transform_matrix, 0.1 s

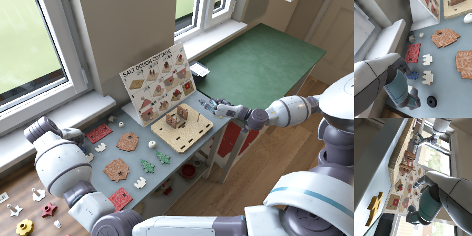R 650 -249 102, 91 -38 -15, 40 89 21, 42, tips 24 28 136, 30 124 155, 9 56 78. L 892 415 31, -12 15 -98, -58 79 19, 30, tips 24 -23 135, 24 -93 136, 9 -55 93. Base. Camera 226 533 926, 42 -50 -75, -72 -69 6
right matrix: -0.055 0.404 0.913 0.650 0.255 0.890 -0.378 -0.249 -0.965 0.212 -0.152 0.102; gripper: 0.042; thumb: 0.024 0.028 0.136; index: 0.030 0.124 0.155; middle: 0.009 0.056 0.078
left matrix: -0.808 -0.578 -0.120 0.892 -0.590 0.793 0.154 0.415 0.006 0.195 -0.981 0.031; gripper: 0.030; thumb: 0.024 -0.023 0.135; index: 0.024 -0.093 0.136; middle: 0.009 -0.055 0.093
base: 0.000 0.000 0.000

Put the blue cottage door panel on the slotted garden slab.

right index: 0.029 0.124 0.155
left matrix: -0.839 -0.533 -0.111 0.893 -0.545 0.823 0.160 0.416 0.007 0.195 -0.981 0.018; gripper: 0.031; index: 0.024 -0.094 0.136
